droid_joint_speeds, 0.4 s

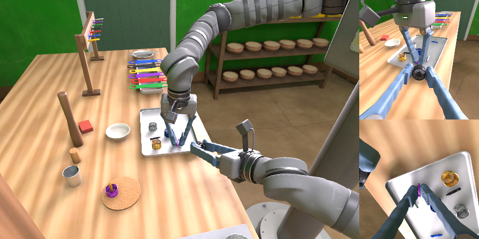R joints 71 33 -86 86 -136 100 -46, 569 -169 817, 0 0 -100, 93 -36 0, 7. L joints 40 32 -66 99 -109 27 -54, 533 -74 862, 32 -88 -36, -94 -23 -26, 28. Camera 747 346 1308, -27 -76 -60, -95 32 2

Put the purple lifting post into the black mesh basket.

[0.15, 0.02, -0.23, 0.05, 0.19, -0.18, -1.34, 0.93, 0.00, -0.01, 0.00, 0.00, -0.01, 0.00, 0.01, 0.81]
